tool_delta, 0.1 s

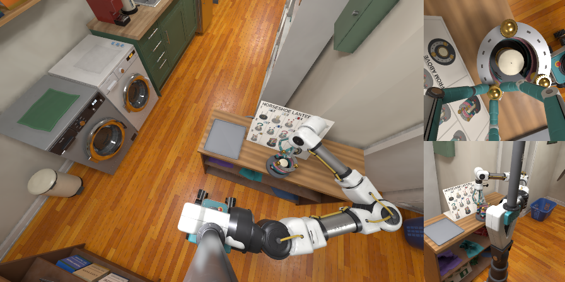R 423 864 327, 0 100 0, -96 0 -27, 19, tips 0 -16 199, 16 7 199, -14 7 199. Base. Camera 1012, -1 91 42, 100 1 0

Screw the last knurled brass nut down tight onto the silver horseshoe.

R500500500500500573485t500507497i489496497m507495497 B500500500
